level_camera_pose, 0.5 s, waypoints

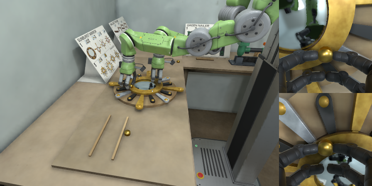R 90 449 866, -7 100 1, -4 0 -100, 18, tips 19 -17 131, 18 18 131, -18 9 128, -18 -10 128. L -65 448 802, -7 100 2, -36 0 -93, 18, tips 18 17 131, 18 -18 131, -18 -7 127, -18 7 126. Base. Camera 1304, 0 52 85, 100 0 0
R522612466493600501496500400018t500500500i500500500m500500500r500500500 L484612451493600502464500407018t500500500i500500500m500500500r500500500 B500500500

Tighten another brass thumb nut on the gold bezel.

R526612471498600507407500464003t500505497i500492497m500500501r500500501 L488612453499600507400500496004t500496498i501507497m500497502r500503502
